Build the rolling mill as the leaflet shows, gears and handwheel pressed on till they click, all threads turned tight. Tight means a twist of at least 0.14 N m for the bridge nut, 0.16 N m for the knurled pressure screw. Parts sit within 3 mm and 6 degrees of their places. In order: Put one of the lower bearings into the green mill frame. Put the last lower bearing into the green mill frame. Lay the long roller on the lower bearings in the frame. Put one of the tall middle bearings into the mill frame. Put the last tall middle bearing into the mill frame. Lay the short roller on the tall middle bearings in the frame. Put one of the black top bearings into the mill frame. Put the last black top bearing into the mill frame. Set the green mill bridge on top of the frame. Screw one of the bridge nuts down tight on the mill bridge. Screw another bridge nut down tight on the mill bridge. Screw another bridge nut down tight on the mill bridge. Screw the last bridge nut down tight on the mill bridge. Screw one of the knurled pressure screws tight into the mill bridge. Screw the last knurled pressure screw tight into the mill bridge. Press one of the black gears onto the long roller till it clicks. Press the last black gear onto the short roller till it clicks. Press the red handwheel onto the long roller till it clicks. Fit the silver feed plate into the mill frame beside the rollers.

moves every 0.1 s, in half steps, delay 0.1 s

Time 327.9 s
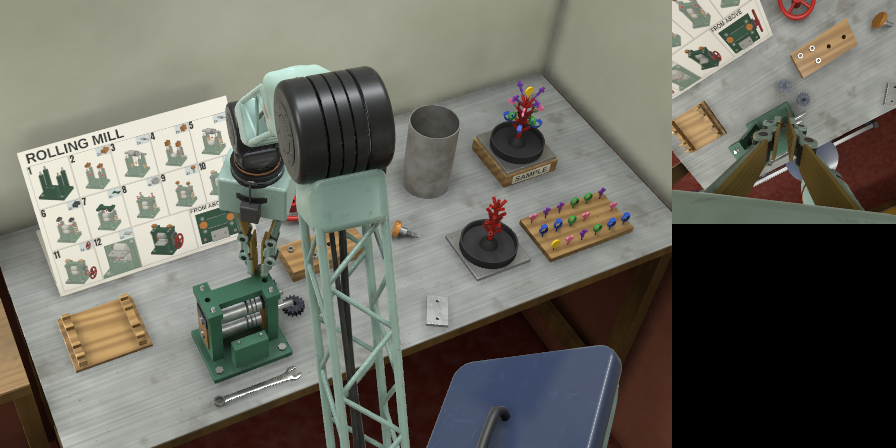C548 R482859551500600500596500472012e509697466

R500498503500578500500
R501498502500578500500
R501498502500580500500
R501498502500580500500
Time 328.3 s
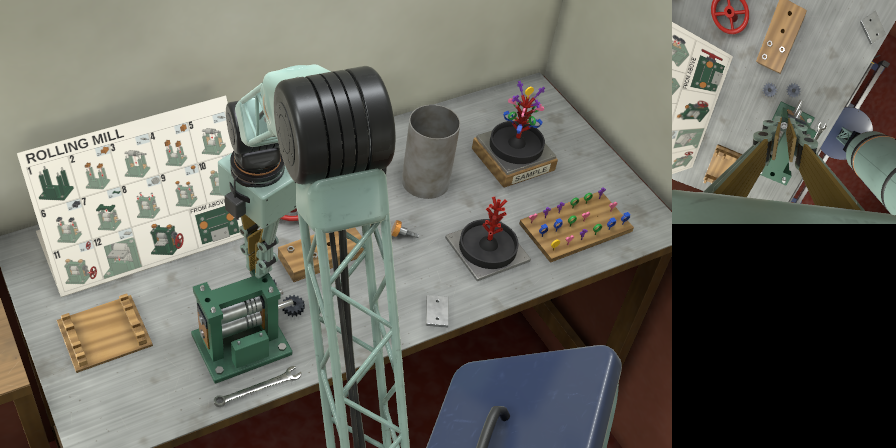C548 R482859551500600500563500423012e509697466

R501498502500578500500
R501498502500578500500
R501498502500578500500
R501498502500578500500
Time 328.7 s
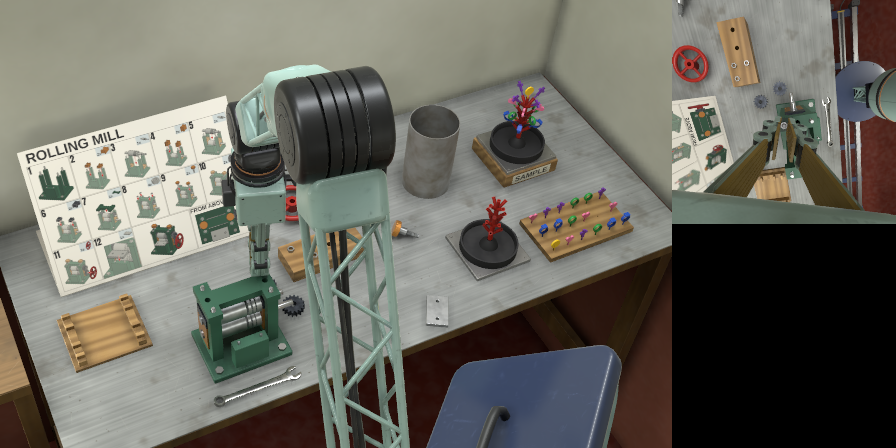C548 R482859551499600500508500400012e509697466

R501498502500578500500
R501498502500578500500
R501498502500554500500
R501498502500522500500
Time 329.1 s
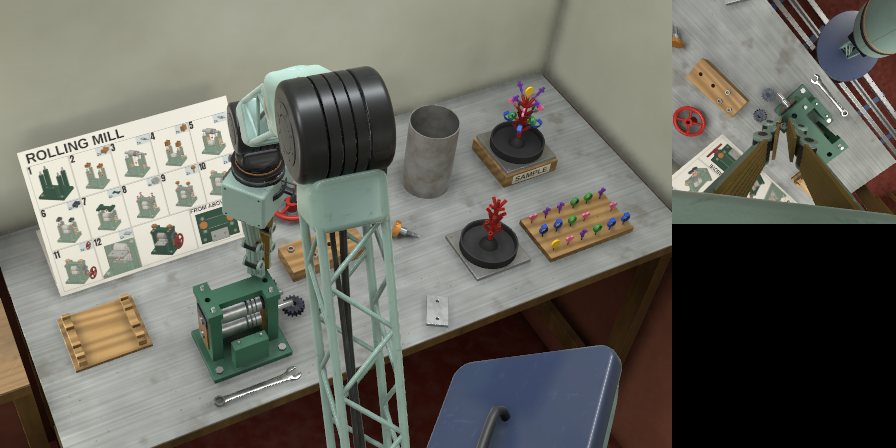C548 R482859551499600500454499411013e509697466

R498498501502506499500
hold
hold
R501498502500502500510
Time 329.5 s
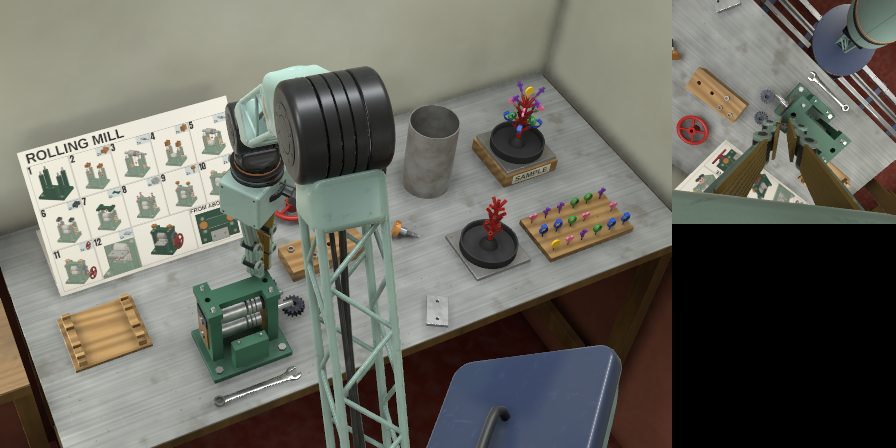C548 R482859551500600500450500413013e509697466

R501498502500502500509
hold
hold
R500498500500500500500
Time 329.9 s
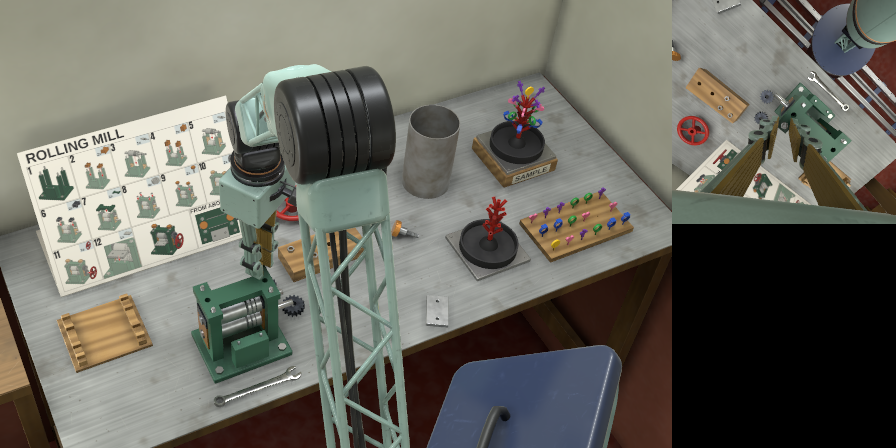C548 R482859551500600500449500414022e509697466

R501480504500496500500
R502456510500488500500
R510458525500470500500
R515480543500452500500
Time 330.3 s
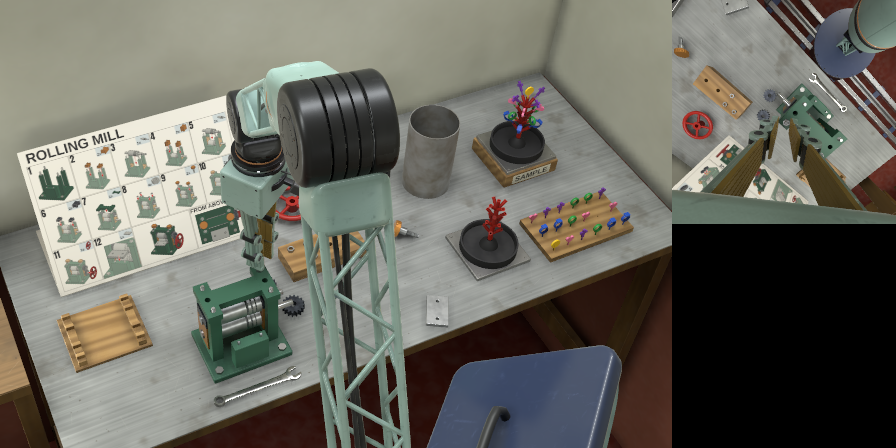C548 R483853553500600500456500410022e510696464

R519508558500438500500
R522526563500430500500
R523548567500426500500
R523568567502426499500
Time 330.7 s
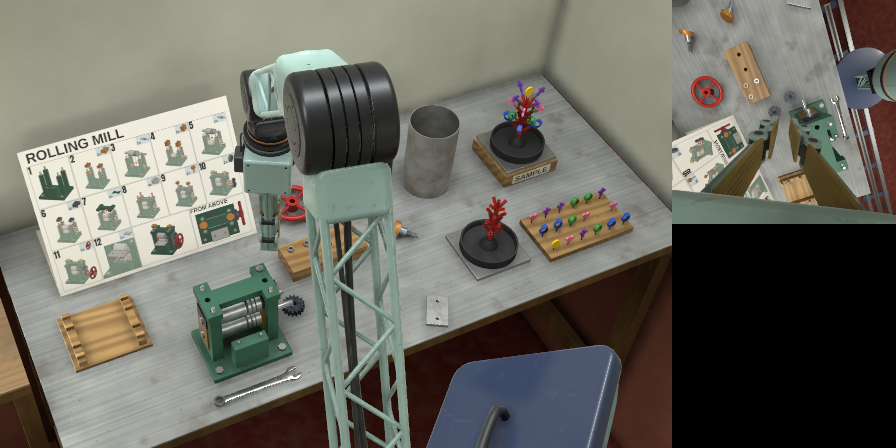C548 R487855565499600499502499400022e511699472

R524580566504426499500
R524582566504426499500
R522578563503428500500
R521578561503432500500
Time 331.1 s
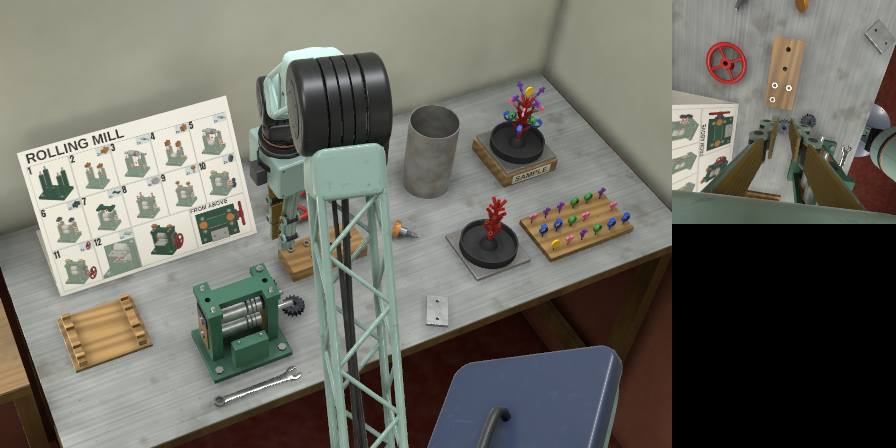C548 R492872579500600498556499417022e511710490

R518564551504444499500
R513544535504460499500
R507524520504478499500
R503510508504492499500
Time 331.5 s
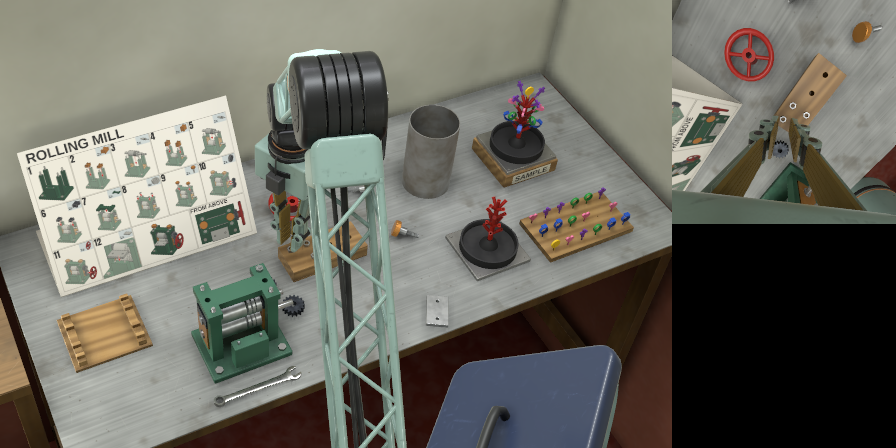C548 R496884589500600498582499443022e512720504

hold
hold
R500516500503502500500
R498528501
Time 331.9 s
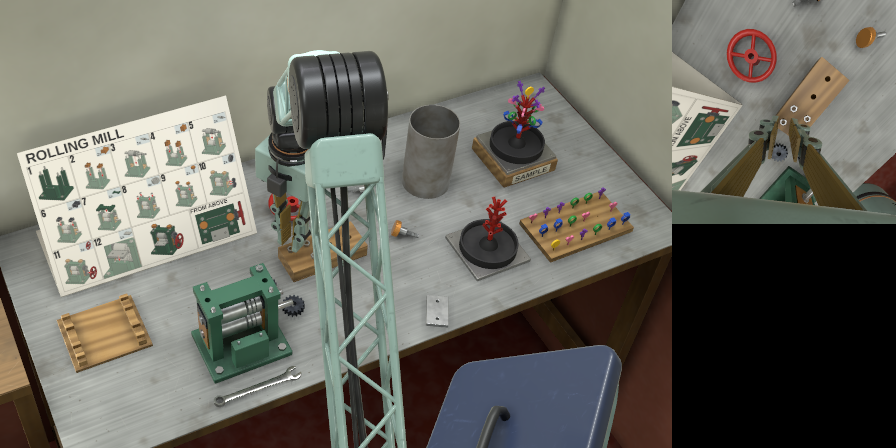C548 R496885589500600500583500445022e512720504

R498530501500502500500
R499522498
R500512500
hold
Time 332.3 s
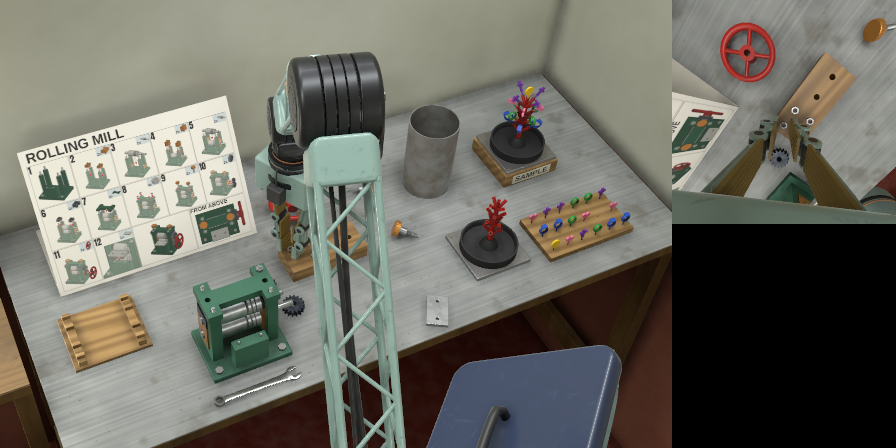C548 R496891589500600500583500444022e511723507

R500504500500500500490
R500504500500500500490
R500504500500500500490
R500502500500500500481
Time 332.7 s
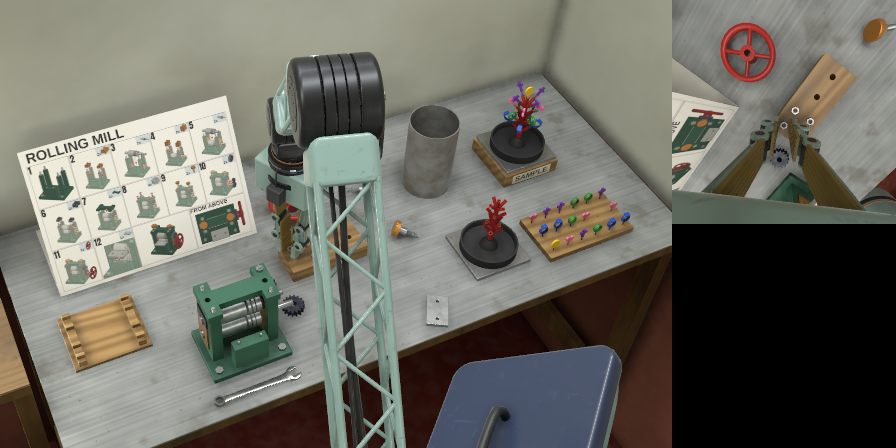C548 R496891589500600500583500444014e511723507

R500502500
hold
hold
hold
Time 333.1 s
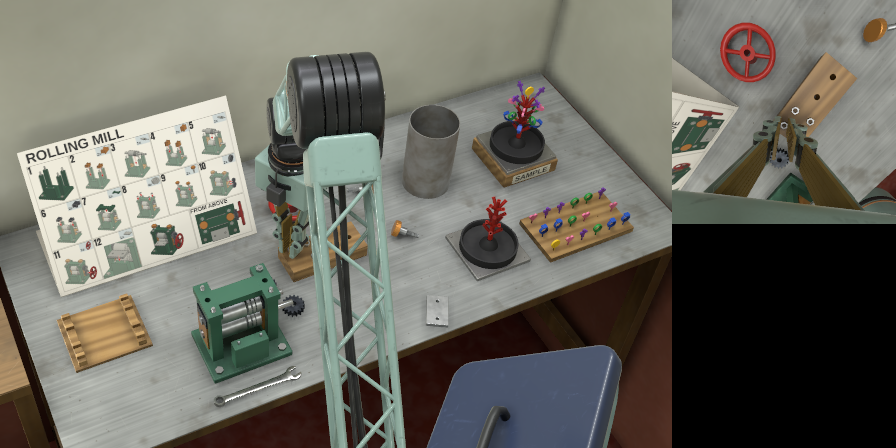C548 R496891589500600500583500444012e511723507

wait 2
R499472496500494500500
R496442491500484500500
R487430475500464500500
R481444462500442500500
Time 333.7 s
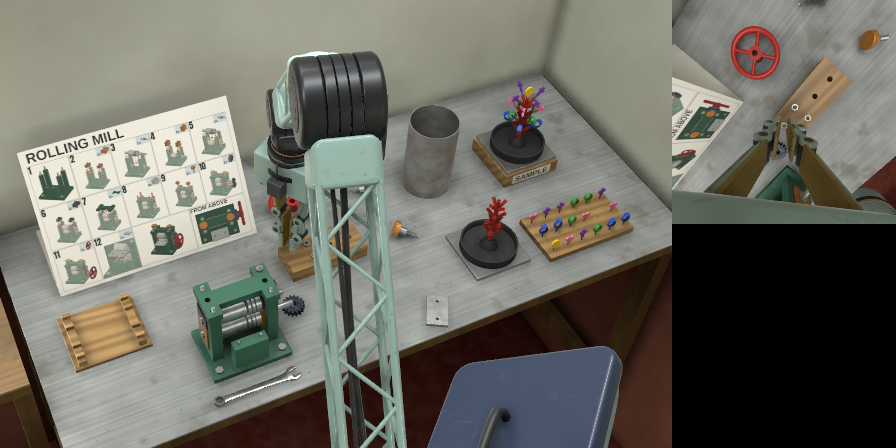C548 R495883588500600501587501452012e511719503

R477448453499430498500
R474448452497426500500
R474452452497424500500
R475452451497422500500
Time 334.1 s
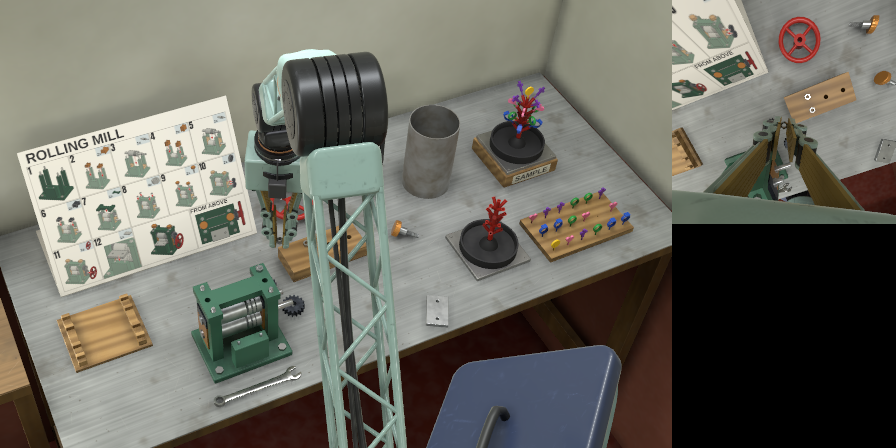C548 R490871578500600502600500503012e510710491

R474450450497422500500
R474450452497424500500
R475450451496424501500
R475454451496422501500
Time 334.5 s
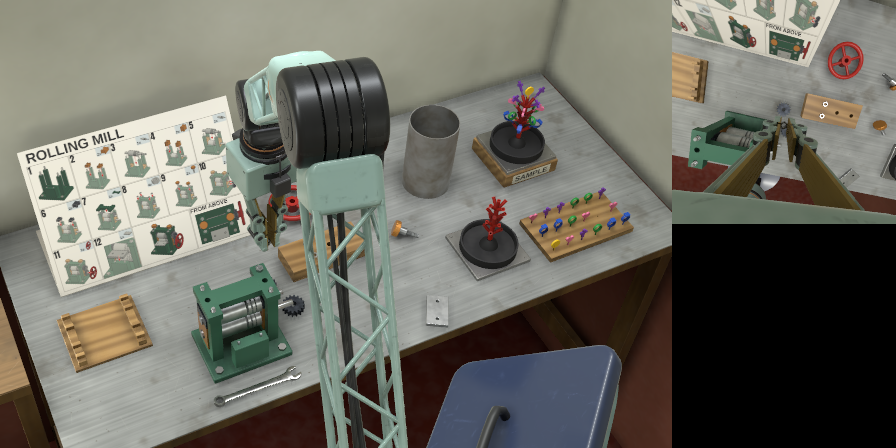C548 R484860567500600502581499559012e509703478

R475462454497422500500
R474470452497424500500
R474482450497424500500
R475490451497424500500
